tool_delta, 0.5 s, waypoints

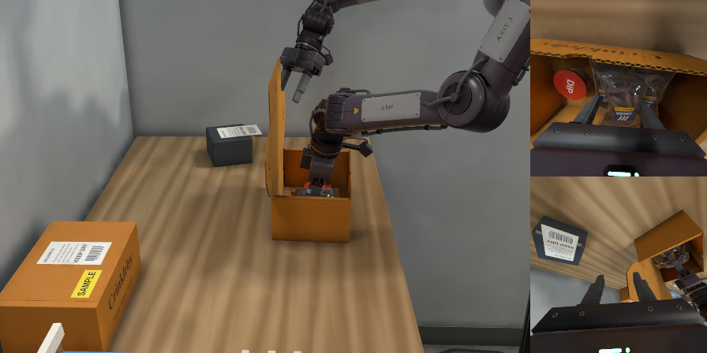R 49 516 1601, -40 80 -46, 74 -2 -68, 52. L 96 663 1310, -19 97 14, -11 12 -99, 68. Base. Camera 1501, -1 42 91, 100 2 0

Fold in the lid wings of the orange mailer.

R500500500 L490491440498489501500 B500500500
